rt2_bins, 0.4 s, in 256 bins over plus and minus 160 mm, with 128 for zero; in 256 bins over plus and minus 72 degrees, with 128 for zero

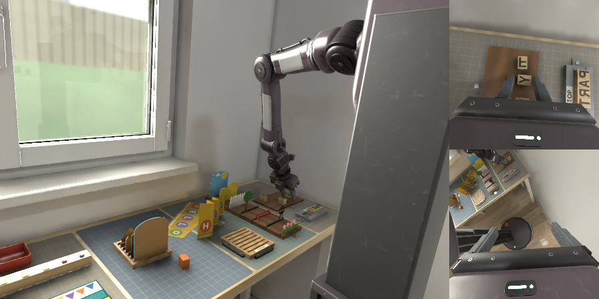R 373 -113 470, 0 54 -84, 93 -31 -19, 110. L 354 571 36, 55 9 -83, 16 -99 0, 39. Base. Camera -612 -185 486, 60 76 -23, 79 -60 9

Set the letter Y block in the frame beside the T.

0 128 128 128 128 128 128 0 128 128 131 128 128 128 219 128 128 128
